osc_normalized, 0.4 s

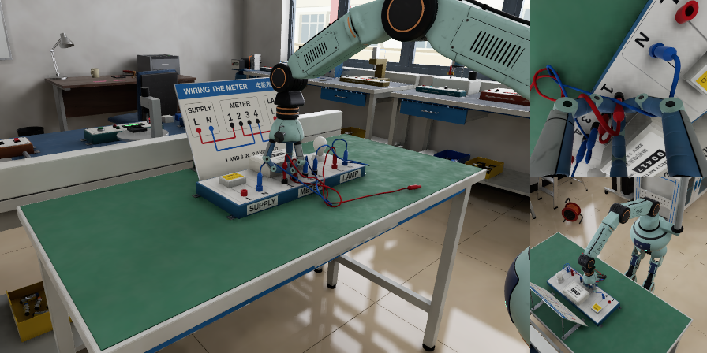R 625 -46 67, -3 4 -100, 100 -8 -4, 8, tips 0 -13 133, 12 7 133, -9 6 131. Base. Camera 27 742 423, 61 -71 -35, -76 -65 2

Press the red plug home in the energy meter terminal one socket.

[0.004, -0.003, -0.026, 0.000, 0.000, 0.000, 1.00, 0.000, 0.000, 0.000, 0.000, 0.000, 0.000, 0.000, 0.000, 0.000, 0.000, 0.000, 0.000]
